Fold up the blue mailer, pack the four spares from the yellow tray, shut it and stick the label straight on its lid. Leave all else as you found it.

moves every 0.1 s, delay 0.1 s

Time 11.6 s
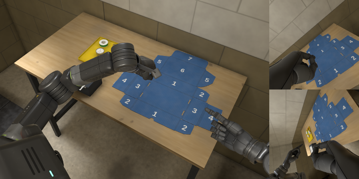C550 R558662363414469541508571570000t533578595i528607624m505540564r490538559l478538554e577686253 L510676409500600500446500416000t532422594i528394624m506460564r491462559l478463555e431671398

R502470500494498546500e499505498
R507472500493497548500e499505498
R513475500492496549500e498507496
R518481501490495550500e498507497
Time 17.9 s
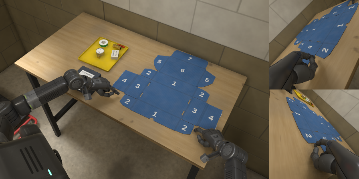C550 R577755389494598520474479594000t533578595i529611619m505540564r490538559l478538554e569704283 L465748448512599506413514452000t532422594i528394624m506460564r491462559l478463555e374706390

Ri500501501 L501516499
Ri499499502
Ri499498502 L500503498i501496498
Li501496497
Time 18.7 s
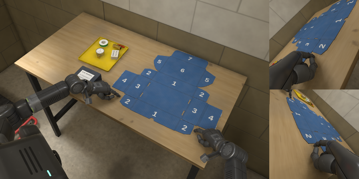C550 R577755389494598520474479594000t533578595i529611621m505540564r490538559l478538554e569704283 L465754448513599507413515453000t532422594i529390622m506460564r491462559l478463555e375709389

R496499501 L503499497i501497496
R493498502500501500500i499498501 L507497495i501496496
R491498503 L510497494i500500499
R492498502 L508497494i500498501
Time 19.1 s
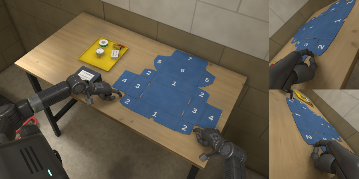C550 R576755389494598520474479594000t533578595i528609621m505540564r490538559l478538554e569704283 L467754447512599507413514453000t532422594i530386617m506460564r491462559l478463555e376709389

R494499500 L504498494i499504504
R494499495 L498499493i499504504
R492499488i501500500 L492499488e488496498
R488499481i501500500 L488500481i500504502
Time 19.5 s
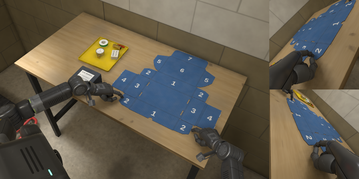C550 R574755389494598520475479594000t533578595i528609622m505540564r490538559l478538554e569704282 L468754445513599507413514453000t532422594i529387620m506460564r491462559l478463555e376710389

R485499474i501500500 L484500473
R482500469 L481500468i501505502
R480500464i501500500 L480500463
R480500461500499500500 L480500460i501505502
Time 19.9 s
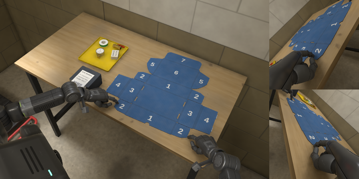C550 R568755379495598520475479594000t533578595i529610621m505540564r490538559l478538554e572703272 L462753435513599507413515453000t532422594i529388621m506460564r491462559l478463555e367708386

R481499458 L481501456i500505502
R483499456 L482501455
R486499455 L485501453
R490500455 L489501453i500505502
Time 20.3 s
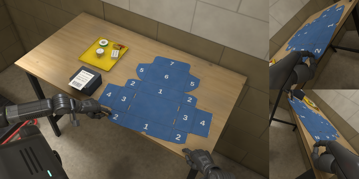C550 R561755362495598520474479594000t533578595i529610621m505540564r490538559l478538554e573700256 L455753418513599508413515453000t532422594i529389621m506460564r491462559l478463555e355704380

R494500457 L493501455
R497499460 L496501459499500501500
R499499466 L499500465
R501499472i499500500 L500500472i500502500
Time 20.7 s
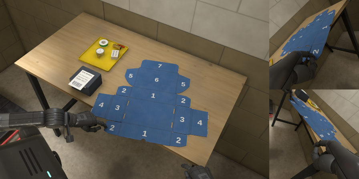C550 R558755345495598521474479594000t533578595i529610621m505540564r490538559l478538554e573694240 L453754401513599507413515452000t532422594i529393623m506460564r491462559l478463555e348702375

R503499482 L498499484
R506498489 L494498495i500498499
R509493494 L491493505i500496499
R514487498 L491488511i500496499
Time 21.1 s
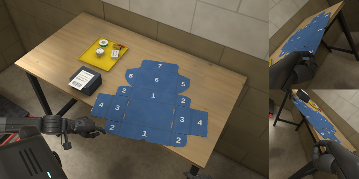C550 R560754338495598520474479594000t533578595i528610621m505540564r490538559l478538554e572689233 L452753396513599507413514452000t532422594i529394622m506460564r491462559l478463555e347702374

R518483512 L500483522500502500500
R521483529 L512483534500504499500
R526488546e508519540 L523489547500506498500
R530494555e508521552 L529496556501507498500
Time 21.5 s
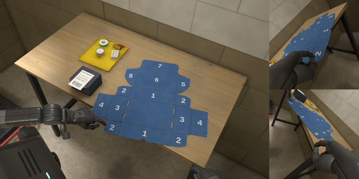C550 R567748345494598520474479594000t533578595i528610621m505540564r490538559l478538554e573689236 L453747405513599507412515456000t532422594i529391622m506460564r491462559l478463555e347698376

R531498560 L531500559501508497500
R531499560 L532500560501509497500
R531499558 L531500559502508497500
R529500554 L530501557502508497500
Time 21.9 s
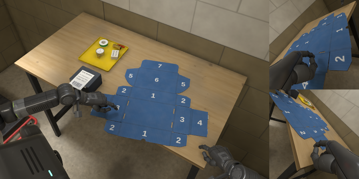C550 R579748368494598520474479594000t533578595i528610621m505540564r490538559l478538554e575698258 L465747428517598505408518466000t532422594i529391622m506460564r491462559l478463555e361705384

R523505542 L525506548502506498500
R515508528 L518510536501504499500
R508507513 L509508519501502500500
hold
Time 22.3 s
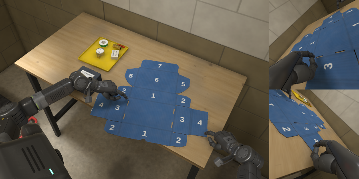C550 R587750383494598520474479594000t533578595i528610621m505540564r490538559l478538554e571702279 L475750446520598504406520473000t532422594i529391622m506460564r491462559l478463555e380709391

hold
hold
hold
hold
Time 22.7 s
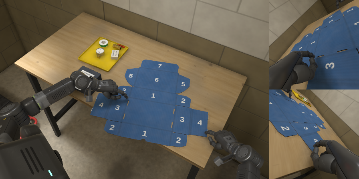C550 R588750383494598520474479594000t533578595i528610621m505540564r490538559l478538554e571702281 L475750446520598505406521474000t532422594i529391622m506460564r491462559l478463555e382709391

hold
R500499499
R500499499
hold
hold
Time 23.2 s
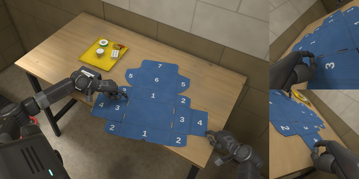C550 R588751384494598520474479594000t533578595i528610621m505540564r490538559l478538554e571702281 L475751447520598505406521474000t532422594i529391622m506460564r491462559l478463555e382710391

R493499517501507500500 L492498501500488501500
R486499535502513500500e495497520 L485497503499477502500
R480499548503517500500 L480497503498470502500
R481498548504518499500 L481497503498470502500
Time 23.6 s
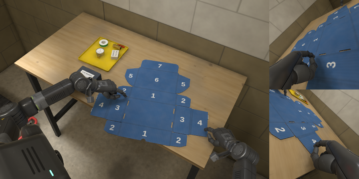C550 R586751390496598521481478596000t533578595i528610621m505540564r490538559l478538554e570702284 L472750447517598508410519460000t532422594i529391622m506460564r491462559l478463555e378709390

R481499548504518499500 L482497503498469502500
R481499547504518500500 L483497503498470502500e496502497
R481499548504518500500 L485500503499474502500
R483501544503517500500 L488506502500481501500
